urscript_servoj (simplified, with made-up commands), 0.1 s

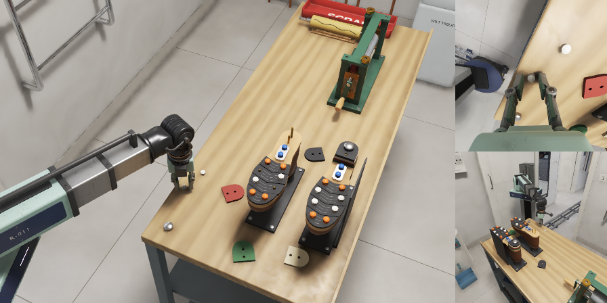R joints -48 86 88 88 0 -86 126, 476 473 25, 0 0 -100, 98 21 0, 29. Torso joints 623. Base. Camera 740 -410 1210, -10 65 -75, 99 13 -1
servoj([-0.8365, 1.5073, 0.088, 0.088, 0.0027, -1.5029, 2.1983])
rq_move(179)
set_torso([0.623])
set_base([0.000, 0.000, 0.0000])

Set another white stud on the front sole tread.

servoj([-0.8367, 1.4964, 0.089, 0.089, 0.0026, -1.4915, 2.1983])
set_base([0.000, 0.000, -0.0001])
